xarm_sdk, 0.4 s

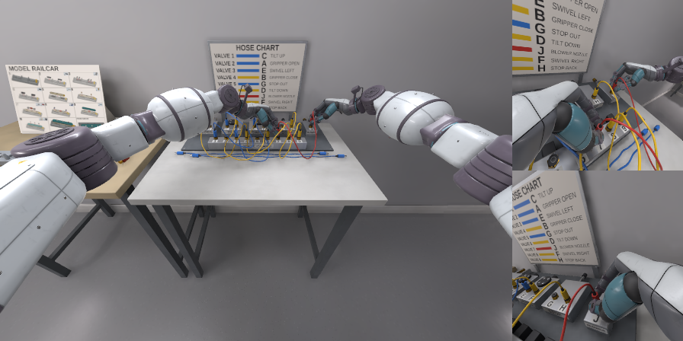R 1043 -276 928, 0 71 -70, 99 9 9, 0, tips 25 45 153, 26 72 154, 8 56 79. L 928 -90 932, -30 -67 -68, -93 37 5, 0, tips 19 -45 152, 26 -71 154, 9 -55 78. Base. Head 0 40. Camera 253 1 1273, 77 0 -64, 0 -100 0
right.set_servo_cartesian([1043.1, -275.6, 927.8, 172.4, -44.8, 100.8])
right.set_gripper_position(0)
right.move_thumb(24.8, 44.8, 152.6)
right.move_index(25.5, 71.6, 154.4)
right.move_middle(8.4, 56.0, 79.0)
left.set_servo_cartesian([928.1, -89.8, 932.3, 175.6, -47.2, -108.4])
left.set_gripper_position(0)
left.move_thumb(19.4, -44.9, 152.0)
left.move_index(26.3, -70.6, 154.3)
left.move_middle(9.0, -55.4, 78.1)
base.move(0.0, 0.0, 0.0)
head.move(0.0, 40.0)

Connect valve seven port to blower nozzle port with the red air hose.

right.set_servo_cartesian([1043.3, -275.9, 913.9, 171.2, -44.1, 101.6])
right.set_gripper_position(4)
right.move_thumb(30.2, 73.6, 140.7)
right.move_index(29.7, 43.7, 141.4)
right.move_middle(8.4, 55.2, 79.6)
left.set_servo_cartesian([929.5, -91.6, 917.9, 175.2, -47.0, -108.2])
left.move_thumb(24.6, -74.9, 139.9)
left.move_index(29.5, -42.0, 140.4)
base.move(0.0, -0.1, 0.0)
